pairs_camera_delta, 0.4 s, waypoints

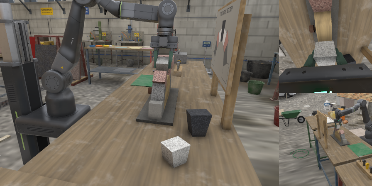R 100 -119 806, -6 99 15, 97 9 -22, 50. Base. Camera 333, 1 -95 -32

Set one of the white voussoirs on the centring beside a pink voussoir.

position x=-1 y=+2 z=-1 rotation rx=+0.1 ry=+0.2 rz=-0.1 grip=-10 | base forward=+0 left=+0 turn_left=+0.0
